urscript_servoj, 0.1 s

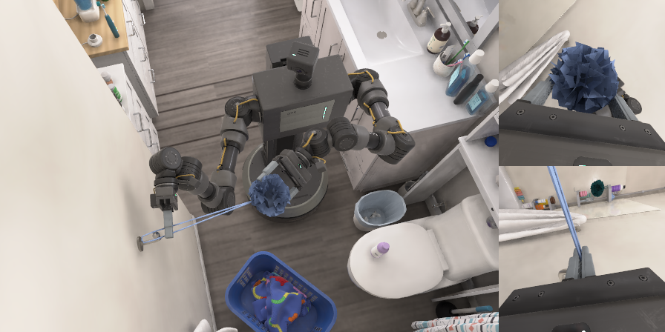R joints 91 22 17 98 31 -113 37, 560 -552 1505, 98 -13 -12, 13 7 99, 3. L joints 112 -5 -57 88 -47 -35 -25, 501 -245 1481, 55 -83 0, -65 -42 64, 94. Torso joints 733. Camera 854 -358 2559, -38 6 -92, 24 97 -4
servoj([1.5931, 0.3845, 0.2989, 1.7039, 0.5353, -1.9639, 0.6403]) # right
rq_move(249) # right
servoj([1.9511, -0.0891, -0.9902, 1.5388, -0.8136, -0.6050, -0.4402]) # left
rq_move(38) # left
set_torso([0.733])

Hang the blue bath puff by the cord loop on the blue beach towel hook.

servoj([1.5971, 0.3819, 0.3034, 1.7028, 0.5352, -1.9707, 0.6352]) # right
rq_move(156) # right
servoj([1.9501, -0.0904, -0.9909, 1.5371, -0.8108, -0.6057, -0.4412]) # left
rq_move(60) # left
